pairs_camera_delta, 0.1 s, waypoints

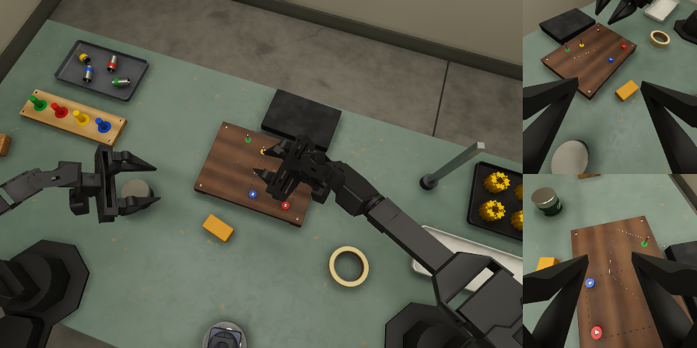R 4 -26 801, -65 -11 75, 49 -82 30, 46. L -227 21 718, 79 6 61, 25 88 -40, 66. Camera 900, 0 -34 -94

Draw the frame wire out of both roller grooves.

done
